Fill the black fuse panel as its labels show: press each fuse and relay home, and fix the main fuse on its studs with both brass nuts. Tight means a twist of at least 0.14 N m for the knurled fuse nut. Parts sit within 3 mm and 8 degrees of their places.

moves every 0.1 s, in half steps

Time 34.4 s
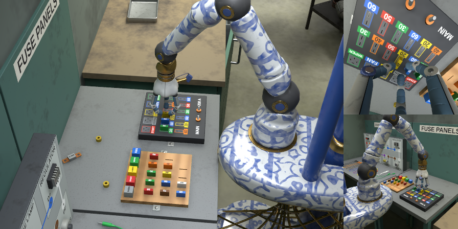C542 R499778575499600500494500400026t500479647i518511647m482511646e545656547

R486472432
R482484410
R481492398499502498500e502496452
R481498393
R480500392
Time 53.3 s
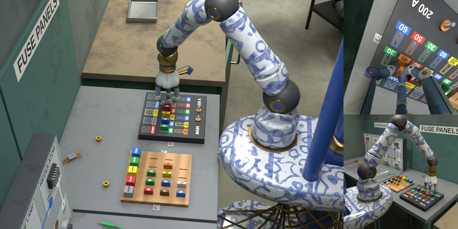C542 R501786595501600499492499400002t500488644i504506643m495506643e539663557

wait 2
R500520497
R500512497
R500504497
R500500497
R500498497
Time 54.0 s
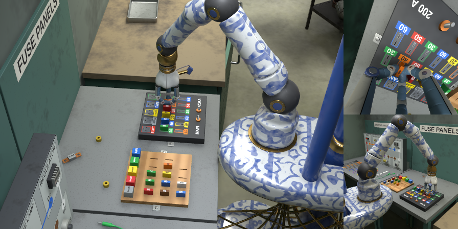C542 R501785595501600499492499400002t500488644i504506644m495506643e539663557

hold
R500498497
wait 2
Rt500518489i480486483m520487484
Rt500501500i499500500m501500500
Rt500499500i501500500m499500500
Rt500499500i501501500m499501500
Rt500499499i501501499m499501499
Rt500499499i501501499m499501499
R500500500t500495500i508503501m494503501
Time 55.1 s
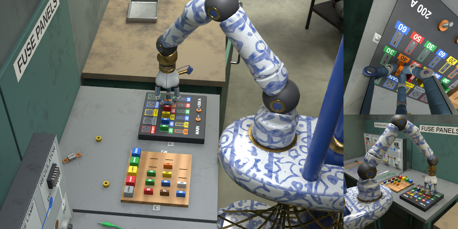C542 R501785595501600498492499400009t500484645i507508644m492508643e539663557

Rt500493501i509503502m492503503
Ri509502502m491502503
Rt500498501
Rt500501501i503501501
Rm498500501
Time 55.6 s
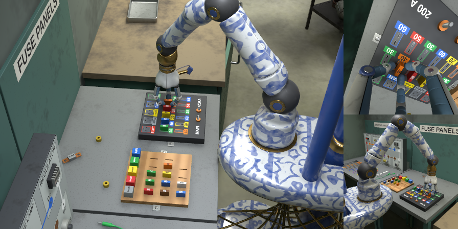C542 R501785595501600498492499400025t500478646i517511646m483510646e539663557

hold
Ri501500500
R500494500
R500484500
R499472496
R497460485
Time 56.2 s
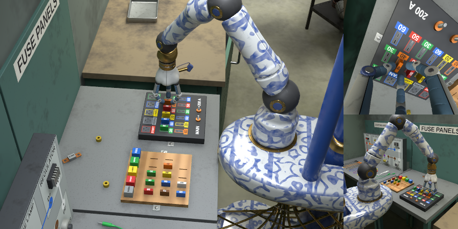C542 R501781594501600499492499400026t500479647i518511646m482510647e541661556

R494460460
R490468431
R488482408
R486492397
R484498391500498500500
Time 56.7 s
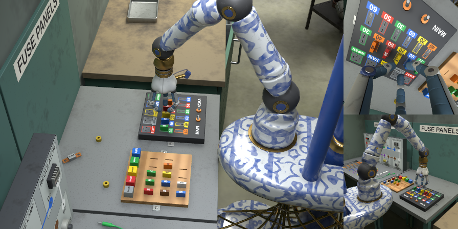C542 R497775573501600499492499400026t500479647i518511646m482510647e546656545

R482500392e506492449
R483500394
R484500391
R485500393
R484500391
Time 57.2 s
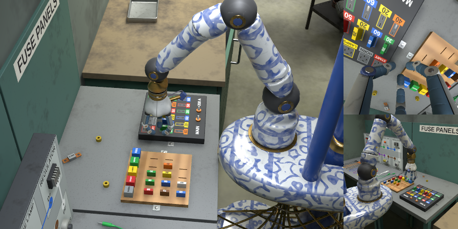C542 R493775544501600499493499400026t500479647i518511646m482510647e548654533

R484500391
R485500393
R485502396500500503500
R484506398
R486516414e486516456
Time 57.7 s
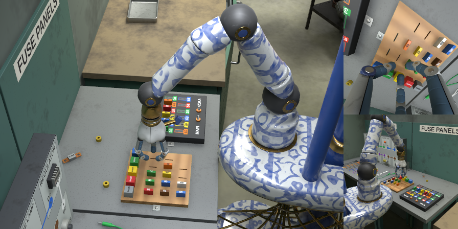C542 R489776515500600499493499400026t500479647i518511646m482510647e547656522

R491526443
R496530471
R499526488
R499518498
R501510502
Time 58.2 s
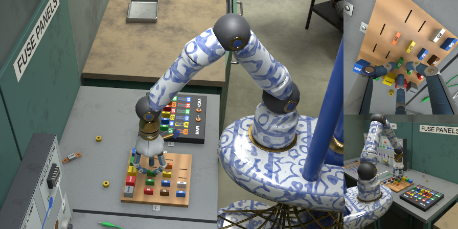C542 R488783509500600499493499400026t500479647i518511646m482510647e542660517

R501506502
hold
hold
hold
R500506500
R502514499502500499500
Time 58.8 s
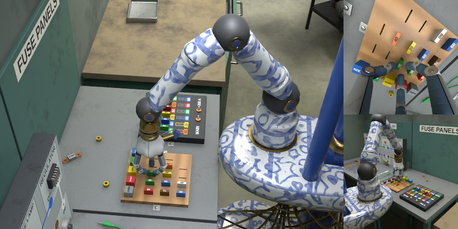C542 R488784509500600499493499400026t500479647i518511646m482510647e542660517

R500520500
R500520500t500503500i498499500m503498500
R500516500t500505500i496498500m505497500
R500512500t500505500m505497500
Rt500505500i496497500m505497500
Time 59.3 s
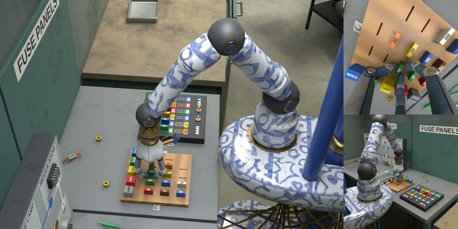C542 R488788509500600499493500400018t500483647i516509647m485508647e539663515

Rt500505500i496497500m505497500
Rt500503500i496497500m506497499
Rt500500499i495497500m501499499
Ri495497499
R501498502t500500499i495496499
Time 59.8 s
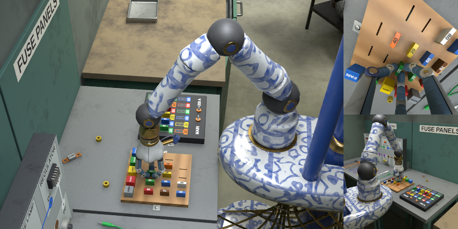C542 R488789509500600499493499400012t500484647i511507647m489507647e539663515

R501488502i495496500
R500474500i495497500
R501454502i498498499
R501436509t500516492i482489486m518490489
R504440527t500529482i468480469m533481472
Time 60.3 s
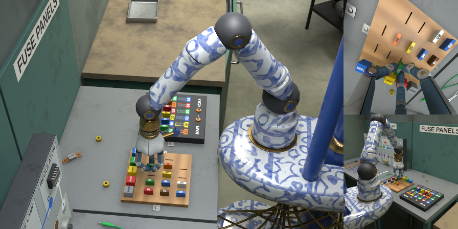C542 R488779510500600499493499400006t500484647i505505646m491506645e544658518

R506454550t500537472i462476455m538477459
R510474579t500535473m536478459
R514490598
R516498609
R516500612t500533475e504496537
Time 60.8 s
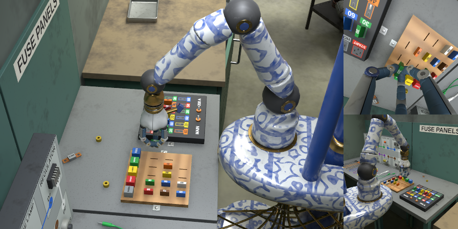C542 R491773532500600499493499400002t500487645i503505645m494505644e549654528

R516500612e500498534
R517500613e498500538
R516500616500500500500e495502541
R516500612
R514500610
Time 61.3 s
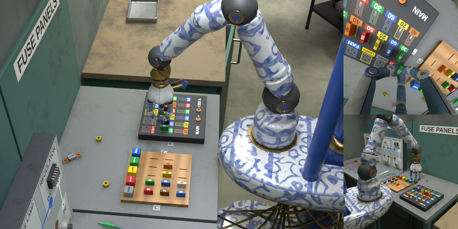C542 R495773562500600498493499400002t500487645i503505645m494505644e549654539

R515500614
R516500612
R516500612
R514502610
R514506603
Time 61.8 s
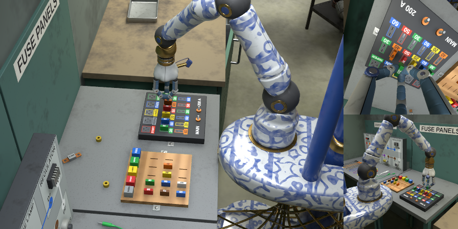C542 R500773592501600499493499400002t500487645i503505645m494505644e545657552

R511518578
R508530549
R502530520
R501524504
R499516498e489508498
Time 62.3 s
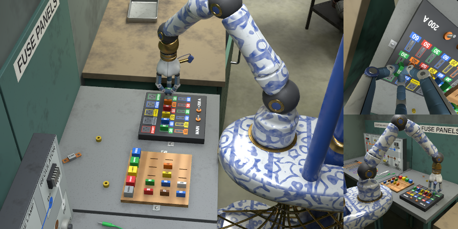C542 R501780604501600499493499400002t500487645i503505645m494505644e541662560

R499510498e492504496
Re496502498
hold
hold
R503504500499498498500
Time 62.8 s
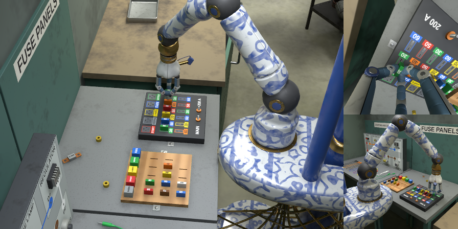C542 R501781604501600499493499400002t500487645i503505645m494505644e540663559

R503508500497494500500
R503510500
R500508500
R499506498
R500504500
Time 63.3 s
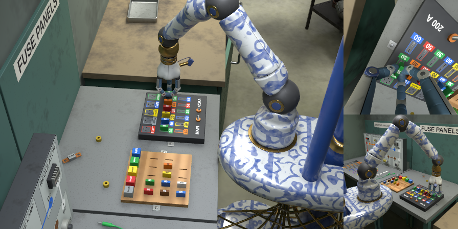C542 R502783604501600498496498400002t500487645i503505645m494505644e540664561

R500504500
hold
hold
R500508500
R500514500
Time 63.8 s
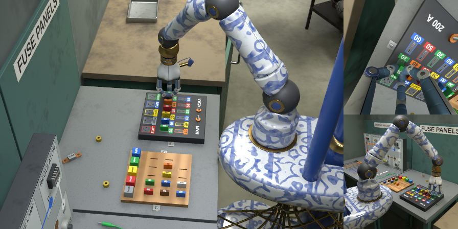C542 R502784604501600498496498400002t500487645i503505645m494505644e539664561

R500520500
R500522500
R500524500
R500522500
R500522500m535477460
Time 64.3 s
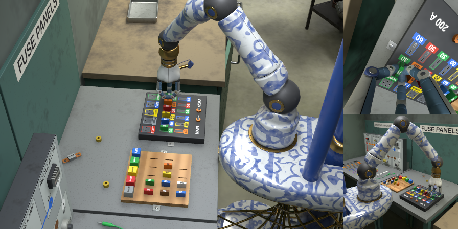C542 R502786604500600499496499400002t500488644i503506645m494506644e538665562

R500522500499500498500
hold
R502520499
R502512499
R502502499
R502498499
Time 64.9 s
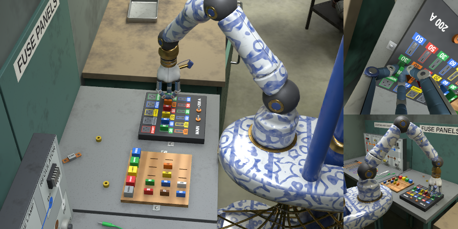C542 R502786604501600498496498400002t500488644i503506645m494506644e539665562

R500498500
R500498500
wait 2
Rt500518489i478485481m521486483
Rt500501500i499500500m501500500
Rt500499500i501500500m499500500
R500498500t500499500i501500500m499501500
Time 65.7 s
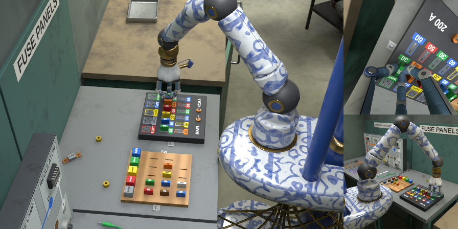C542 R502785604501600498496498400007t500485645i505507646m492507645e539665562

Rt500499499i501500499m499500499
Rt500498499i501500499m499500499
Rt500493500i509503500m493503500
Rt500491501i513504500m492503501
Rt500494502i513503501m492503502
Rt500499501i507502501
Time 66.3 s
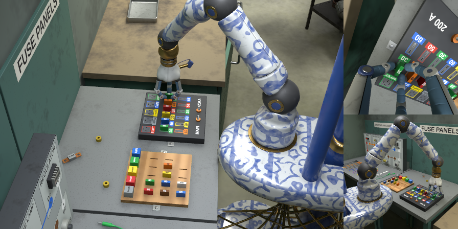C542 R502785604501600498496498400025t500476646i516511646m484510645e539665562

Rt500502501i502500501
hold
hold
Rm499500500
R500494500
R500484500
